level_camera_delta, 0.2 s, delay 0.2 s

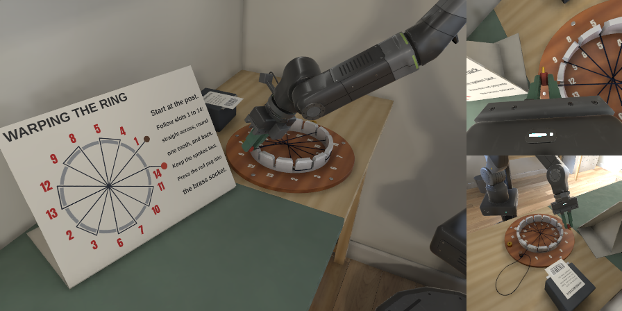R 47 526 827, -46 86 20, 75 26 60, 15. Camera 598, 1 56 83, 100 -1 0

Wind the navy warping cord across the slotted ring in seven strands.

R491507494502500498485
